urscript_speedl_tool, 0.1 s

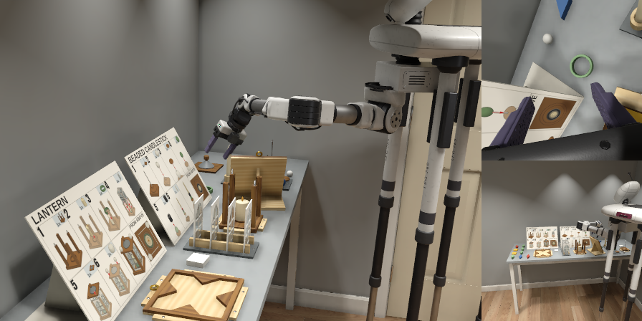R -75 501 1803, -51 85 14, 79 40 47, 75. Base. Camera 672, 1 28 96, 100 -3 0

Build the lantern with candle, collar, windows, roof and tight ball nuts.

speedl(in_tool([0.067, -0.007, 0.198, -1.03, -0.70, 0.51]), a=5)
rq_move(82)
set_base([0.000, 0.000, 0.00])
